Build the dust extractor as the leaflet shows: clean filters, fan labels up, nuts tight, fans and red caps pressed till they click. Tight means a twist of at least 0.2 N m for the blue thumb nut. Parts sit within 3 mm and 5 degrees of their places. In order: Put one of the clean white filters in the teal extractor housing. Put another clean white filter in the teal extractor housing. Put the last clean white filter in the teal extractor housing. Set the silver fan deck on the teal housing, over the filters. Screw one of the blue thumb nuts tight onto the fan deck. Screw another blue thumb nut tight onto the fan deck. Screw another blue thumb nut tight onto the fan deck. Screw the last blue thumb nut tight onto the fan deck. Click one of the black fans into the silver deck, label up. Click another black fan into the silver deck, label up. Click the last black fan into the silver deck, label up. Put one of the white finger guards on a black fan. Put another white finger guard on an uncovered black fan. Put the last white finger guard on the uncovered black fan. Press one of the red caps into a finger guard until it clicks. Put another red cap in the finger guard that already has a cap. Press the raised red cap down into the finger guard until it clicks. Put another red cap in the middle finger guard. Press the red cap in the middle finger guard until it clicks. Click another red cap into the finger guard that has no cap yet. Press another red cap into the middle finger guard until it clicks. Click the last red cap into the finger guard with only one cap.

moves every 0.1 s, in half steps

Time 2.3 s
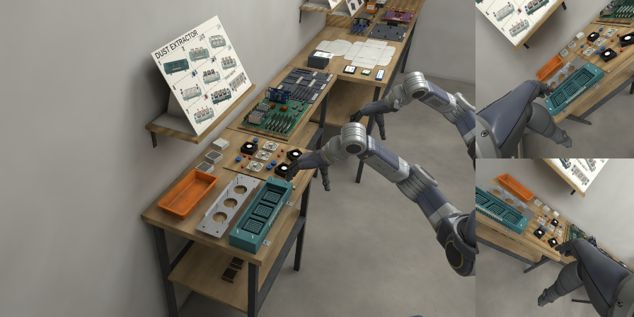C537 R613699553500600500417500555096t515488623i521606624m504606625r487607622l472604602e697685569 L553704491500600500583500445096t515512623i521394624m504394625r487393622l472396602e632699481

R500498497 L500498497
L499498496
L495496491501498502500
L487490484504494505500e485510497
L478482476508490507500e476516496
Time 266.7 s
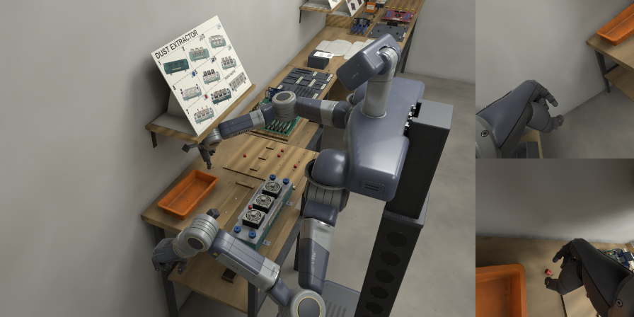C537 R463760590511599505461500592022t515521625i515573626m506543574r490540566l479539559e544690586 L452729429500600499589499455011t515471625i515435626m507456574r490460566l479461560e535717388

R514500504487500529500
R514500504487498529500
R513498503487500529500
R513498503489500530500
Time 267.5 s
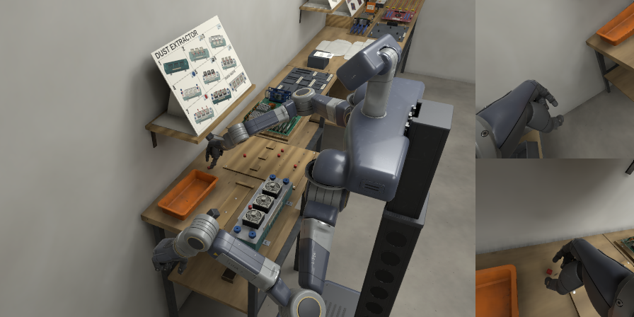C537 R466760591468594487461500592022t515521625i515573626m506543574r490540566l479539559e566696604 L452729429500600499589499455011t515471625i515435626m507456574r490460566l479461560e535717388

R507498502493500516500
hold
hold
R503500500
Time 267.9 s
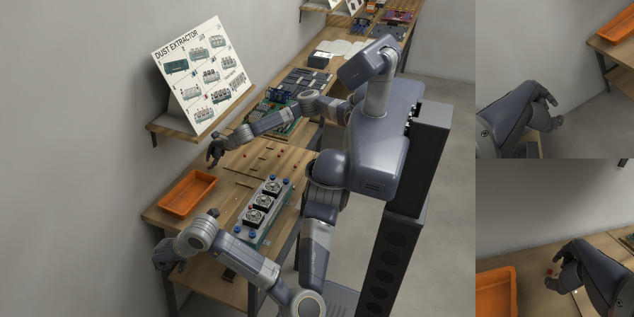C537 R467760591459590483461500592022t515521625i515573626m506543574r490540566l479539559e570698605 L452729429500600499589499455011t515471625i515435626m507456574r490460566l479461560e535717388

R503500500498500501500t500505500i499494500
R501502504497498503500t500506500
R499506506497496505500t500506500i500493500
R500514503t500505500i501492500
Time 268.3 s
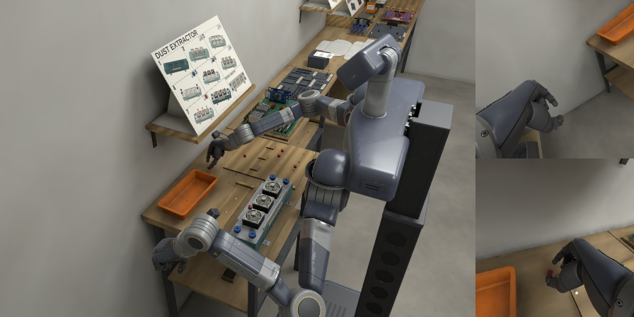C537 R466761592458588481459500591014t515526625i515567626m506543574r490540566l479539559e571699606 L452729429500600499589499455011t515471625i515435626m507456574r490460566l479461560e535717388

R501518502t500505500i501493500
R500518500t500505500i501493500
R502518499t500505500i501493500
R502516499t500505500i501493500
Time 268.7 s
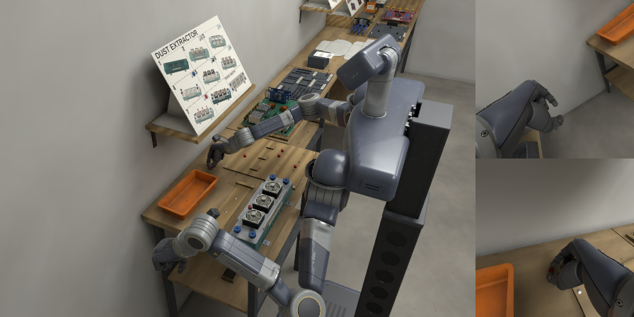C537 R466765591457588480459501591004t515532625i516559626m506543574r490540566l479539559e571702605 L452729429500600499589499455011t515471625i515435626m507456574r490460566l479461560e535717388

R503510500t500505500i501493499
Rt500503499
Rt500508497i501491496m500500499r500501499l500500499
Rt500512495i502487494m500500497r500500497l500500497
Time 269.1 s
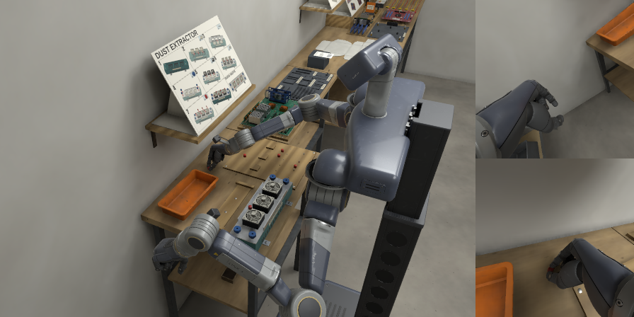C537 R466766592457588481459500591001t516533625i517556627m506543574r490540566l479539559e571703604 L452729429500600499589499455011t515471625i515435626m507456574r490460566l479461560e535717388

Rt500514495i502487495l501500497
Rm500500497r500500497
Rt500513496m500500497r500500497l501501498
Rm500500497l500500498
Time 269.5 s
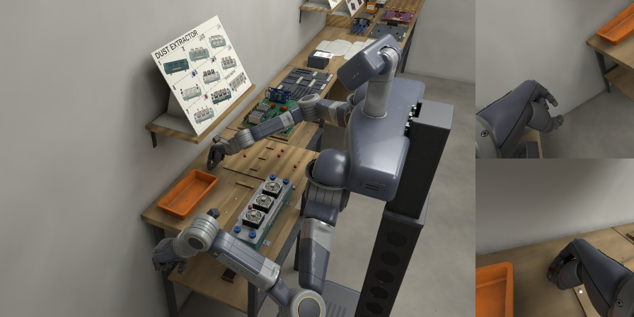C537 R466766592457588481459500591000t516534624i517555626m506544570r490540562l479539556e571703604 L452729429500600499589499455011t515471625i515435626m507456574r490460566l479461560e535717388

Rm500500497r500500497l500500498
R503502500t500511497m500500497r500500497l500500498
R507488499499498498500t500510497i501490496m500500497l500501498e499486506
R513474500499494498500m500500497r500501498l500501498e509476514
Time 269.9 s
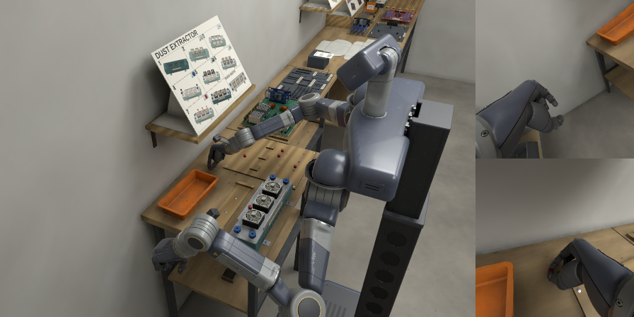C537 R467764591458588480458501591000t514534624i516554626m506544566r491540558l479540553e571701605 L452729429500600499589499455011t515471625i515435626m507456574r490460566l479461560e535717388

R524466501500482500500t501509497i501492497
R537468501500470500500m500501498l500501499
R544474500500464500500t502508498i501493498r499501499l500501499
R548482499501464502500e556468527
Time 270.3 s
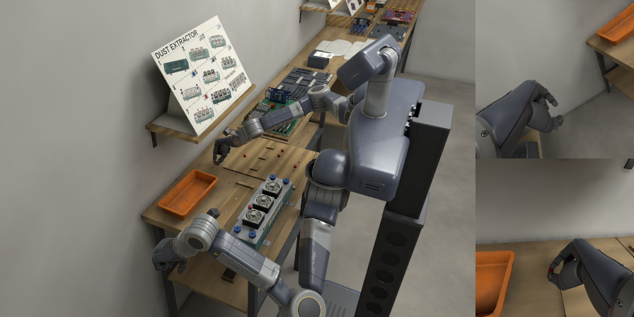C537 R475758591463588471439500579001t515534624i516555626m506545563r490541557l478541551e581696611 L452729429500600499589499454011t515471625i515435626m507456574r490460566l479461560e535717388

R550488498500464500500r499502499e553462524
R550490498500464500500e549450522
R551492496498462501500
R551494496497464500500m500500501
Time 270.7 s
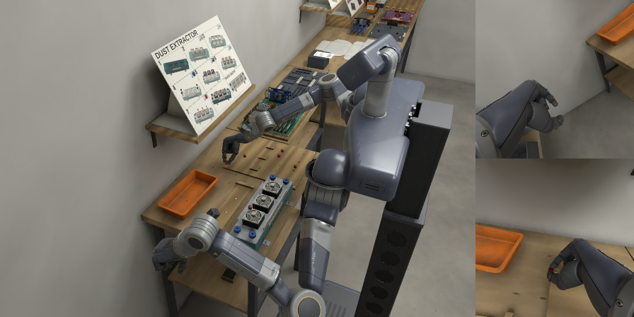C537 R486757590472588462419500559001t515534624i516555626m506545563r490542556l478541551e591686615 L452729429500600499589499455011t515471625i515435626m507456574r490460566l479461560e535717388

R544494497500468500500l500500501
R539496497500472500500
R536496499500476500500e502446499
R534496500500476500500e531502503
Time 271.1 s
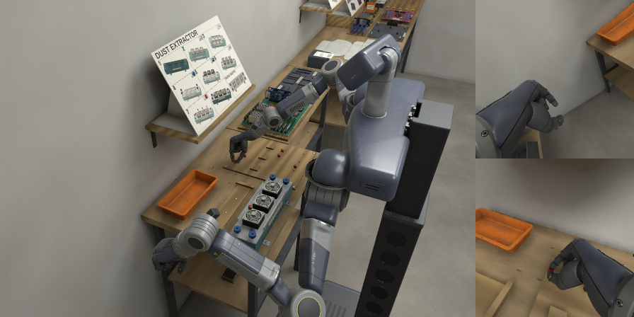C537 R495756590480589458409500542001t515534624i516555626m506545564r490542557l478541552e594671616 L452729429500600499589499455011t515471625i515435626m507456574r490460566l479461560e535717388

R536496496500474500500e552546506
R540496495500470500500e564572502
R546496493500466500500e564576496
R549496496500464500500e552568491
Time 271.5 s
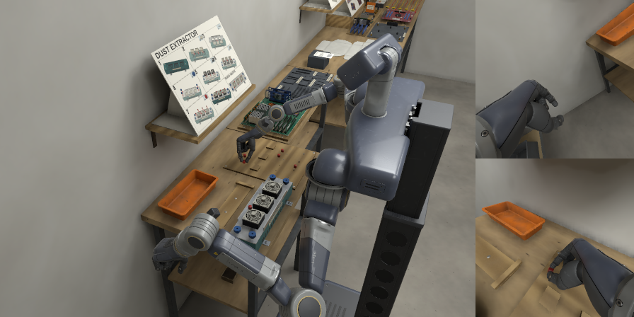C537 R504755589491588454402500520001t515534624i516555626m506545564r490543557l478542552e607683617 L452729429500600499589499455011t515471625i515435626m507456574r490460566l479461560e535717388

R550498495500462500500e541552490
R550496495500462500500e531536490
R549498496500462500500e519528492
R549498496500462500500e518520493
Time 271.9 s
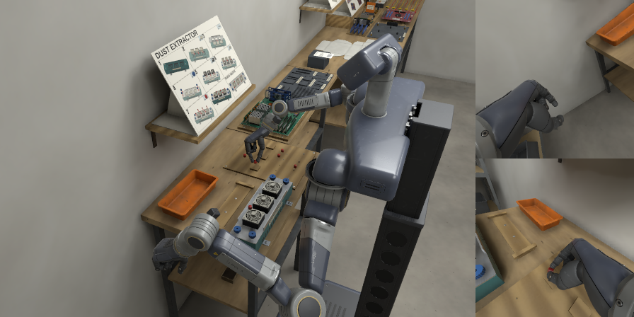C537 R515755588504588453400500492001t515534624i516555626m506545564r490543557l478542552e614692614 L452729429500600499589499455011t515471625i515435626m507456574r490460566l479461560e535717388

R550500495500464500500e513516494
R550502495500464500500e507510496
R549506493500464500500e503508497
R547510495500464500500e496508498
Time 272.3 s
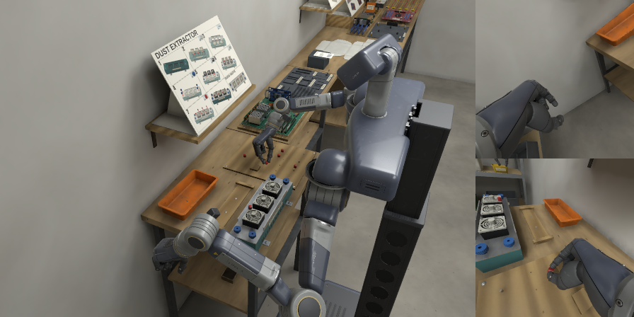C537 R526756587516589456406499465001t515534624i516555626m506545564r490543557l478542552e617695613 L452729429500600499589499455011t515471625i515435626m507456574r490460566l479461560e535717388

R545516494500462500500e492508499
R539524494499468498500
R529528494499478498500
R519524498500486500500
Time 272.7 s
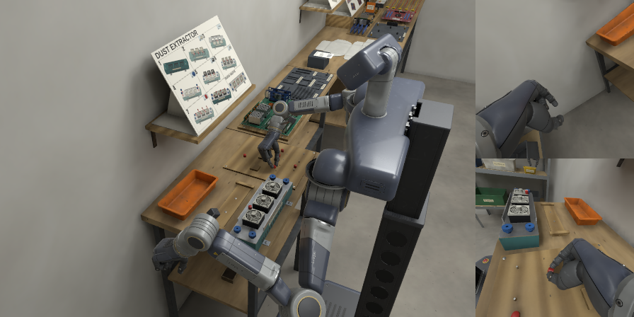C537 R534761586525588460416499446001t515534624i516555626m506545564r490543557l478542552e616698613 L452729429500600499589499455011t515471625i515435626m507456574r490460566l479461560e535717388

R510512500
hold
hold
hold
R500502500
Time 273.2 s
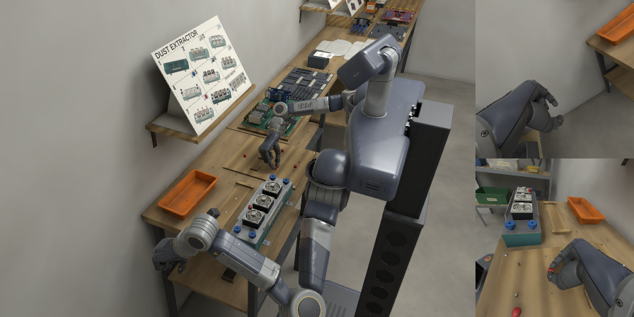C537 R535762586525588461417499445001t515534624i516555626m506545564r490543557l478542552e615699612 L452729429500600499589499455011t515471625i515435626m507456574r490460566l479461560e535717388

R500506500
R502508499
R502508499
hold
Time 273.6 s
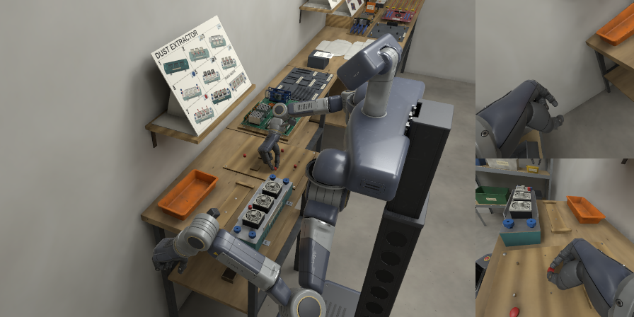C537 R534763586525588461416499445001t515534624i516555626m506545564r490543557l478542552e615699612 L452729429500600499589499455011t515471625i515435626m507456574r490460566l479461560e535717388

hold
hold
R502498499
hold
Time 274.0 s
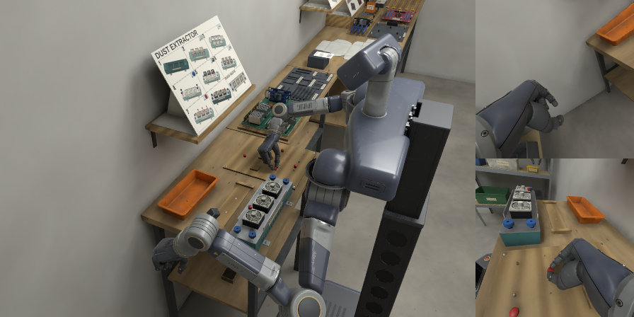C537 R534763586525588461416499445001t515534624i516555626m506545564r490543557l478542552e615699612 L452729429500600499589499455011t515471625i515435626m507456574r490460566l479461560e535717388

hold
hold
R504502499t501505499i501495499
R506504498t500501500i500499500
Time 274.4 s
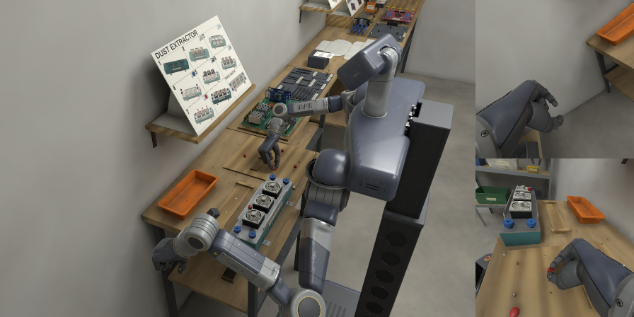C537 R534763586525588461416499445001t515534624i516556626m506545564r490543557l478542552e615699612 L452729429500600499589499455011t515471625i515435626m507456574r490460566l479461560e535717388

Rt500499500i500501500
R503498497t500497500i500502499
R503486497503498500500t500496500i500503499
R503474497505500503500t500495500i499507500m500500501r500500501l500500501
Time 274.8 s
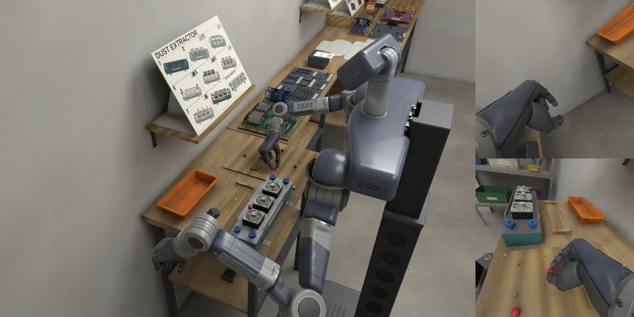C537 R534761586525589462417500444006t515530624i516558626m506545564r490543557l478542552e615699612 L452729429500600499589499455011t515471625i515435626m507456574r490460566l479461560e535717388

R503476497516500510500t500488500i499515500m500500502r500500502
R505484496525500518500t500491500m500498505r500498506l501497503
R506488495529500520500t500495500m500499504r500499504l501499503e539478497
R506490495529500520500r500500504e536474496
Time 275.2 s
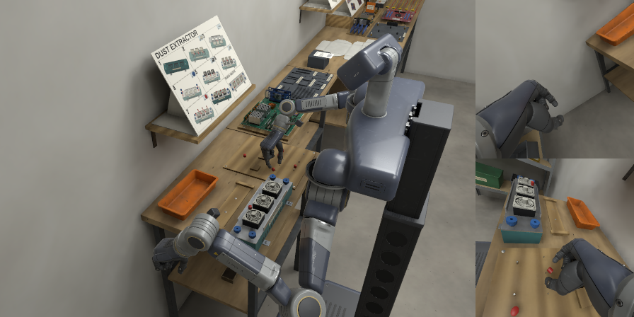C537 R535758586514597480417500445021t515521624i515572626m506543569r490541562l478540555e622695612 L452729429500600499589499455011t515471625i515435626m507456574r490460566l479461560e535717388

R505492496531500521500m500500502r500501503l500500502e535476495
R503492495531500521500m500500502r500500502
R505490493529498520500m500500502r500500502l500500502
R506490495529498520500i500499500m500500502
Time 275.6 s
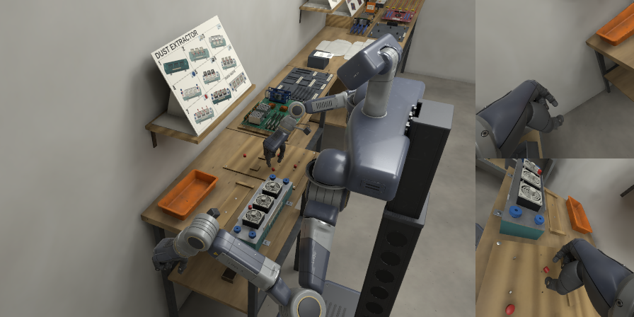C537 R535757586498600503417500444021t515522624i515573626m506543571r490542564l478540557e630690611 L452729429500600499589499455011t515471625i515435626m507456574r490460566l479461560e535717388

R506492495531500521500m500500502r500499501l501500502
R505494493531500521500m500500502r500499501
R508494494529500520500m500500502
R509494492529500520500l500499501
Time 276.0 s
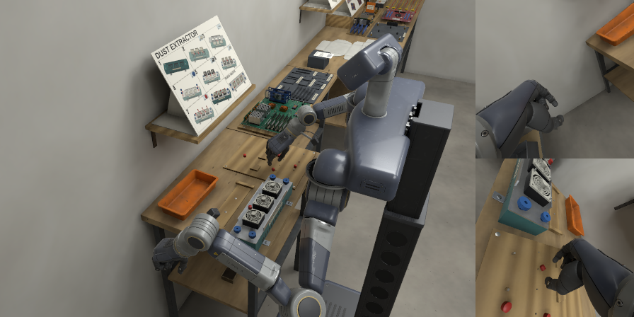C537 R535755586483595525417500444021t515522624i515572626m506543573r490541565l479540559e637687608 L452729429500600499589499455011t515471625i515435626m507456574r490460566l479461560e535717388

R509496492529500520500
R509500492532500520500
R508504494532500520500
R506508495529498520500
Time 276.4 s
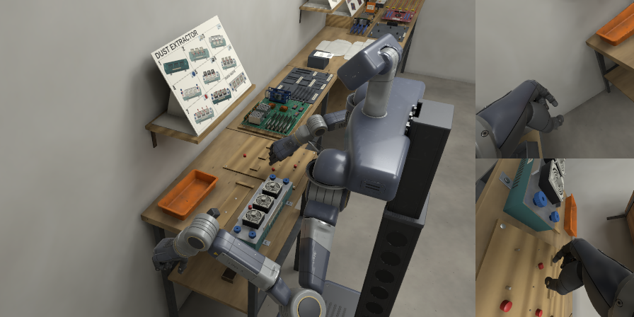C537 R536755584469583546417500444021t515522624i515572626m506543574r490541566l478539560e646700599 L452729429500600499589499455011t515471625i515435626m507456574r490460566l479461560e535717388

R504516499523498515500e527548454
R503520500515500509500e514530470
R503514500
hold
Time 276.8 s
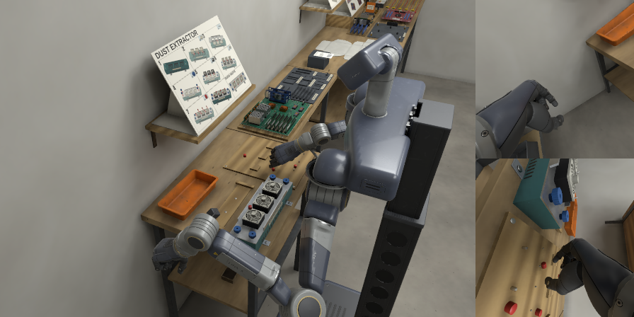C537 R536758585464577553417500444021t515522624i515572626m506543574r490541566l478539560e650707592 L452729429500600499589499455011t515471625i515435626m507456574r490460566l479461560e535717389

hold
hold
R502490499503502497500
R497482497505508493500e477508516
R493484495507514486500e449522526
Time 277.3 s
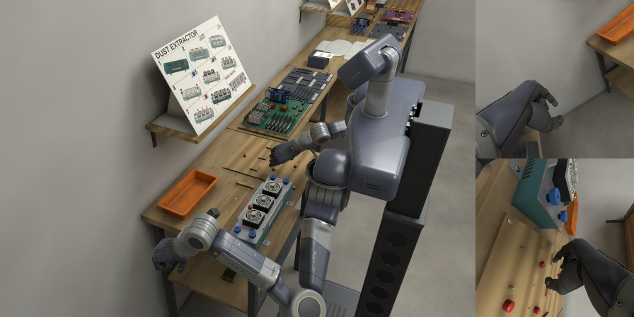C537 R536756584467577555416503446021t515522624i515572626m506543574r490541566l478539560e648708593 L452729429500600499589499455011t515471625i515435626m507456574r490460566l479461560e535717389

R488488495510520481500e425548523
R485496494512524477500
R488502495512524477500
R493512495510518484500
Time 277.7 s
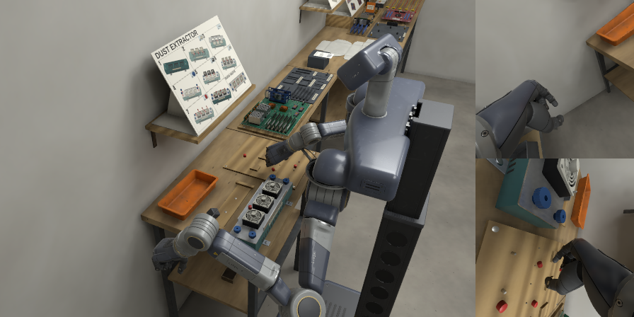C537 R534755584490575565410521461021t515522624i515572626m506543574r490541566l478539560e629719597 L452729429500600499589499455011t515471625i515435626m507456574r490460566l479461560e535717388

R500520497505510491500
R504514499502504496500
R503504500502502499500
hold
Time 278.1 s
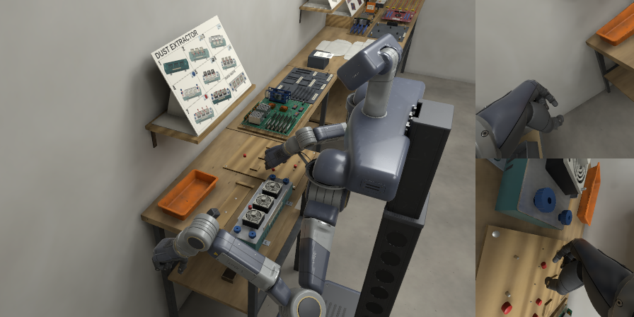C537 R534758583496574567410526466021t515522624i515572626m506543574r490541566l478539560e625723597 L452729429500600499589499454011t515471625i515435626m507456574r490460566l479461560e535717388

hold
R499504498501514502500t500505500i500495500
R499510498501524502500i500494500
R500514497501518502500t500505500i500494500
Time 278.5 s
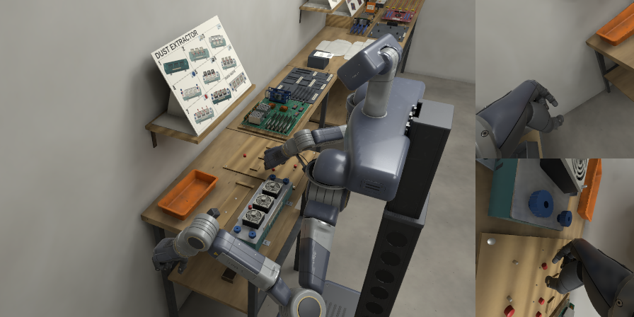C537 R534759583502574568407526475016t515525624i515568626m506543574r490541566l478539560e622726595 L452729429500600499589499455011t515471625i515435626m507456574r490460566l479461560e535717388

R502518499t500505500i500494500
R503520500t500504500i500494500
R503520500t500504500i500493500
R503516500t500504500i501493500
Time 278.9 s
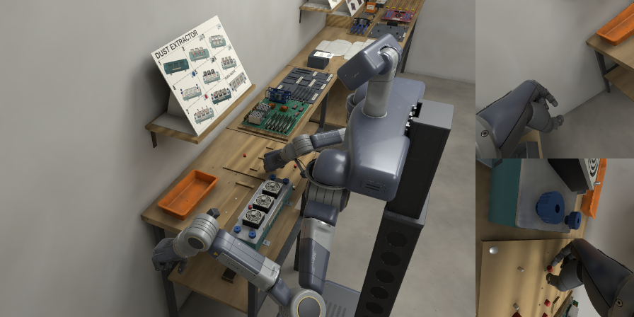C537 R533763583504573568406525478007t515530624i515561626m506543574r490541566l478539560e622728593 L452729429500600499589499455011t515471625i515435626m507456574r490460566l479461560e535717388

R503512500t500505500i501494500
Rt500505500i501493500
Rt500505500i501493499
Rt500502499i501495498
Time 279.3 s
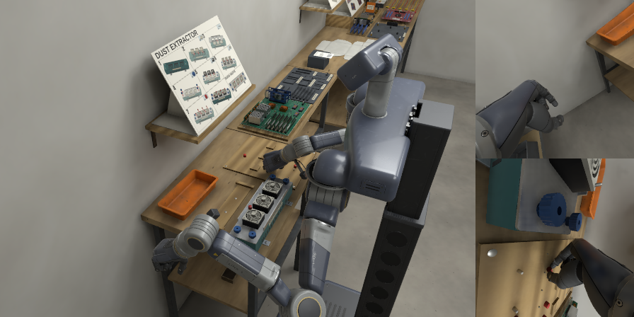C537 R533763583503573569406525478001t515534625i516556627m506543574r490541566l478539560e622728593 L452729428500600499589499455011t515471625i515435626m507456574r490460566l479461560e535717388

Rt501507498i501492497m500500499r500500499l501501499
Rt502511496i503487495m500500497r500500497l501501497
Rt502513496i502487495
Rt502513496i502486495m500500497r500500497l501500497
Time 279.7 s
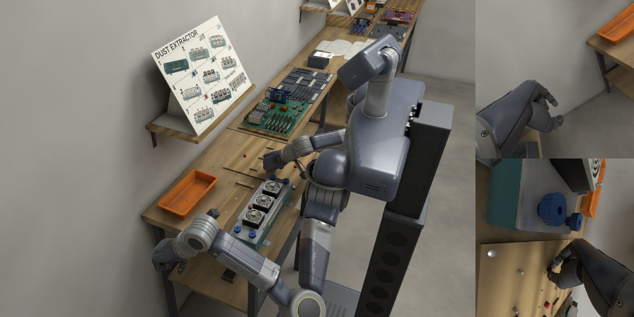C537 R533763583503573568406525478000t514535624i516555626m506543571r490541563l479540557e622728593 L452729429500600499589499455011t515471625i515435626m507456574r490460566l479461560e535717389

Rm500500497r500500497l501500498
R507508502t503511497i502487496m500500497l500500498
R506494498497500497500t503510497i502489496m500500497r500500497l500500498
R504478492495500497500t503509497m500500497l500500498
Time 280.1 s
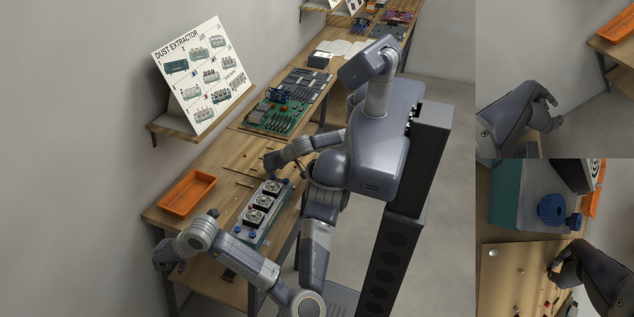C537 R533763582504573568406526478000t515536624i516554626m506543568r490540560l479540555e622728593 L452729429500600499589499455011t515471625i515435626m507456574r490460566l479461560e535717388

R496456480483500496500t502506498i501493497m500500497r500501497l500501498
R491442464472500492500t500501500i500499500m500501498
R488440451467498491500t500502500i500498500r500502499
R485446445467498491500t500502501i500500501m500500509r500499508l500499507
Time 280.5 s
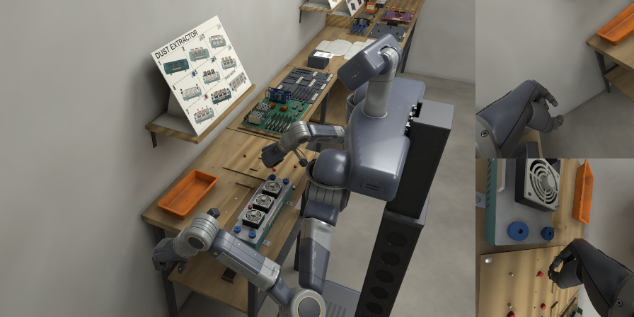C537 R532754576507582556407526474000t515538623i517550625m506544565r490541558l478541553e612731592 L452729429500600499589499455011t515471625i515435626m507456574r490460566l479461560e535717388

R492468465479498494500
Rt500504500
Rt500503500
R503498500t501504498i501495498l501500500
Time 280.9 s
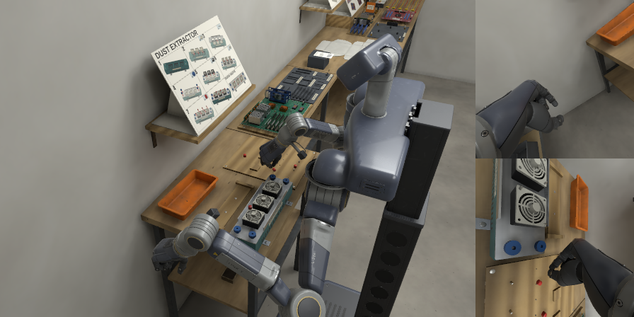C537 R530748570509588546408526469000t515539625i517552626m506544574r490540566l478539559e606732592 L452729429500600499589499454011t515471625i515435626m507456574r490460566l479461560e535717388

R503492503501498502500t500501499i500498499
R505482509504498502500t500492500i499509501
R512496524512494505500t500485500i498519500
R520520540522488508500t500484500i498520500
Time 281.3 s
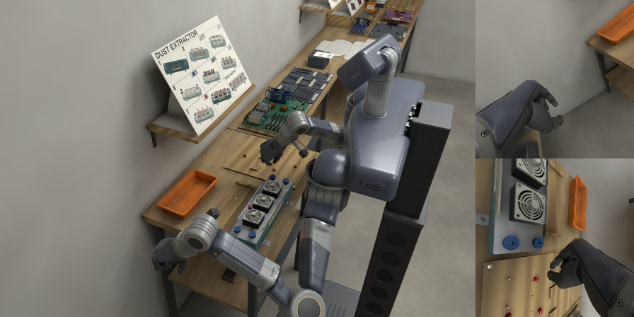C537 R531746571508587548409525469000t515536624i516555626m506544574r490540566l479539559e608731593 L452729429500600499589499455011t515471625i515435626m507456574r490460566l479461560e535717388

R524536548526486510500
R524542548527486511500
R518540532522490508500
R511536514511494504500
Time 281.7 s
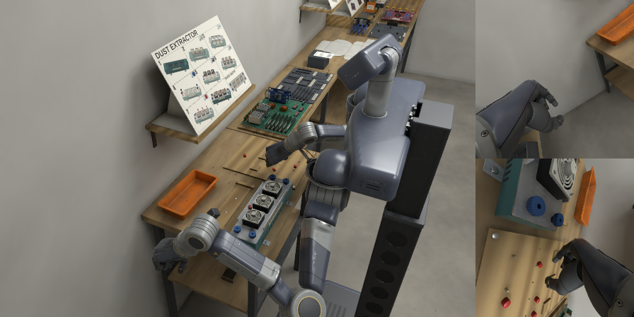C537 R535755582496575566410526465021t515522624i515572625m506544574r490540566l479539559e627728591 L452729429500600499589499455011t515471625i515435626m507456574r490460566l479461560e535717388

R503524503504496502500
R501510502
hold
hold
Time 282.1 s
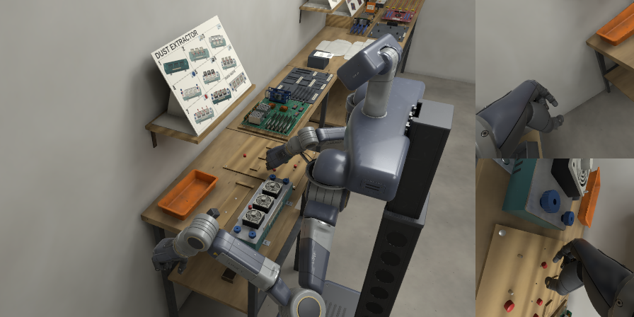C537 R535758583494574567411526463021t515522624i515572625m506544574r490540566l479539559e629727591 L452729429500600499589499455011t515471625i515435626m507456574r490460566l479461560e535717388

hold
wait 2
R500506500500504500500t500505500i500495500
R499514498
R499518498500502500500i500494500
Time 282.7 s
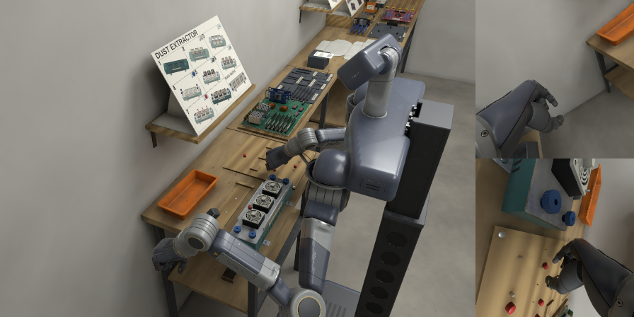C537 R535760583495574567410526465016t515525624i515569626m506544574r490540566l479539559e629728590 L452729429500600499589499455011t515471625i515435626m507456574r490460566l479461560e535717388

R500518500t500501500i500498500
R503516500t501505499i501494499m500500498r500500499l500500499
R503514500t501500500i500498500m499500500r500500501l500499500
R501510502t501504500i501494499m500500499r500500499l500500499
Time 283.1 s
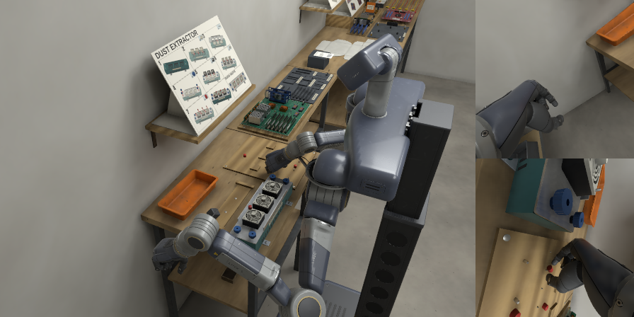C537 R535763583495574567410526465010t515529624i515564625m506544573r490540565l479539559e629728590 L452729429500600499589499455011t515471625i515435626m507456574r490460566l479461560e535717388

R503508500500502500500t500505499i501494499m500500497r500500497l500500497
R504508502t499500500i500503500m500500501r500500501l500500501
Ri499505501r500500502
Ri499507501m500500502r500500502l500500502
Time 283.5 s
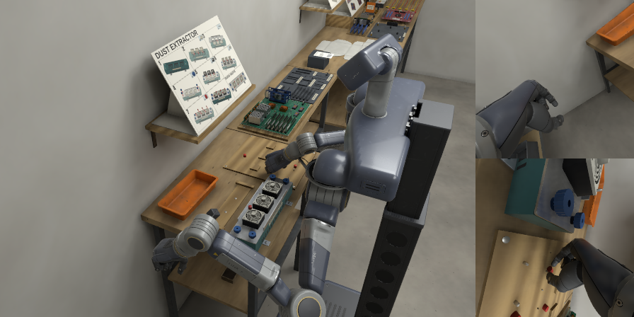C537 R534763582495574567409525466006t515531624i516561624m506543573r490540565l479539558e629728589 L452729429500600499589499455011t515471625i515435626m507456574r490460566l479461560e535717389

Ri499507502m500500501
R504508502500500500500i499507502
R505506503496498508500i499508502
R505506503493498516500e539468509
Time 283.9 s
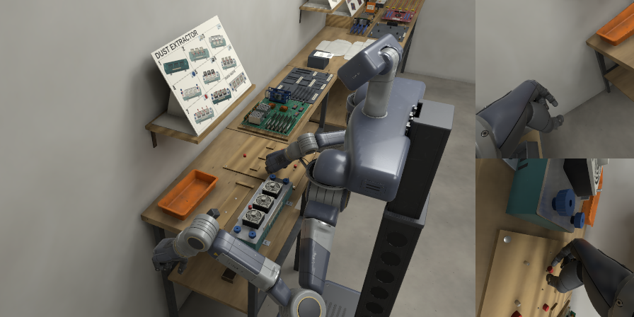C537 R535763582494574567409524466009t515528624i515562624m506543574r490540566l478539559e632727589 L452729429500600499589499455011t515471625i515435626m507456574r490460566l479461560e535717389

R505504503492498519500i499509502e541456518
R505504503491496518500i499510502e537456516
R504502502493498511500e521470513
R503502500e504482515
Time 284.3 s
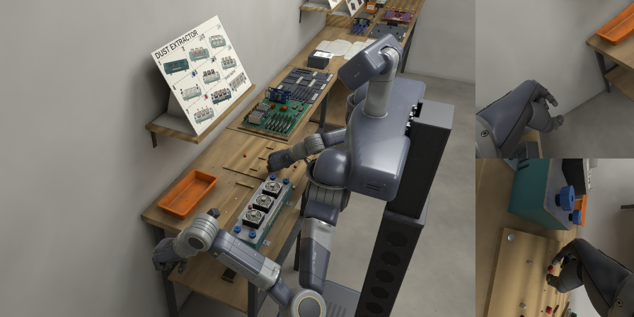C537 R535764583482576562408509463012t515528624i515567626m506543574r490540566l478539559e639719592 L452729429500600499589499455011t515471625i515435626m507456574r490460566l479461560e535717389

Re496490511
R500502500500500500500
Ri500503500
R503502500
Rt500503500i500496500
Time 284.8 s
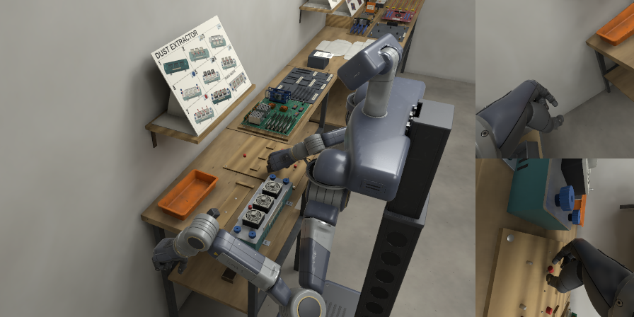C537 R535764583482576562408508463013t515528624i515568626m506543574r490540566l478539559e639718593 L452729429500600499589499455011t515471625i515435626m507456574r490460566l479461560e535717389

Ri501494500e496494508
Rt500503501i501493500e493490514
Rt500503500i501491499e491488515
Rt500503500i501491499e491486515
